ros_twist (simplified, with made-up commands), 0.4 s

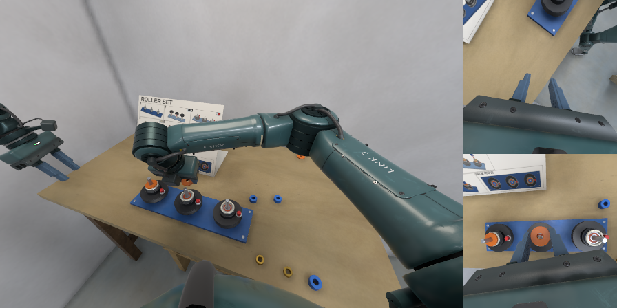R 456 68 141, 40 -11 -91, -29 -96 -1, 37. L 540 439 146, -3 -34 -94, -100 9 0, 38. Base. Camera 115 -13 490, 78 -12 -61, -16 -99 0

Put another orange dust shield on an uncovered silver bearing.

right_twist: {linear: {x: -0.016, y: 0.022, z: -0.024}, angular: {x: 0.00, y: 0.00, z: -0.01}}
right_gripper: {position: 0.027}
left_twist: {linear: {x: 0.000, y: 0.000, z: 0.000}, angular: {x: 0.00, y: 0.00, z: 0.00}}
left_gripper: {position: 0.038}
cmd_vel: {linear: {x: 0.000, y: 0.000}, angular: {z: 0.000}}
